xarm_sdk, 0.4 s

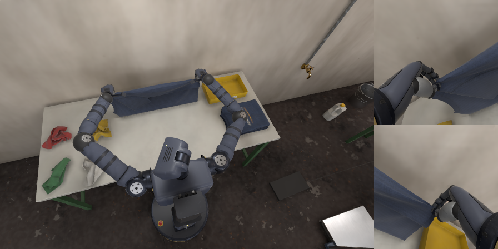R 743 -306 1083, 31 0 -95, 95 1 31, 0, tips 14 43 123, 17 59 126, 3 56 125, -12 51 122, -27 53 109. L 734 306 1084, 31 1 -95, -95 -1 -31, 1, tips 17 -42 122, 22 -58 125, 4 -58 125, -13 -54 122, -27 -55 110. Base. Camera -212 84 2170, 47 -17 -87, -26 -96 5
right.set_servo_cartesian([743.4, -305.7, 1083.3, 161.8, 0.3, 90.7])
right.set_gripper_position(0)
right.move_thumb(14.3, 43.4, 122.6)
right.move_index(16.6, 58.6, 126.0)
right.move_middle(3.2, 56.1, 124.9)
right.move_ring(-12.2, 50.5, 122.0)
right.move_little(-27.3, 52.6, 109.1)
left.set_servo_cartesian([734.1, 305.9, 1083.6, -162.1, 0.4, -89.2])
left.set_gripper_position(9)
left.move_thumb(16.7, -42.5, 122.2)
left.move_index(22.1, -58.4, 125.2)
left.move_middle(4.1, -58.5, 125.1)
left.move_ring(-12.7, -53.6, 122.1)
left.move_little(-27.1, -55.0, 109.6)
base.move(0.0, 0.0, 0.0)

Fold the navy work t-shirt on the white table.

right.set_servo_cartesian([743.9, -305.9, 1083.6, 161.7, 0.3, 90.7])
right.move_thumb(19.1, 71.8, 107.3)
right.move_index(19.6, 36.9, 117.2)
right.move_middle(4.2, 47.9, 120.7)
right.move_ring(-12.2, 51.3, 122.0)
right.move_little(-27.2, 52.6, 109.1)
left.set_servo_cartesian([733.9, 306.2, 1083.7, -162.0, 0.4, -89.1])
left.set_gripper_position(0)
left.move_thumb(19.5, -69.3, 108.0)
left.move_index(20.1, -40.4, 117.7)
left.move_middle(4.5, -48.5, 120.6)
left.move_ring(-12.5, -53.2, 121.6)
left.move_little(-27.5, -55.5, 109.6)
base.move(0.1, 0.0, 0.0)
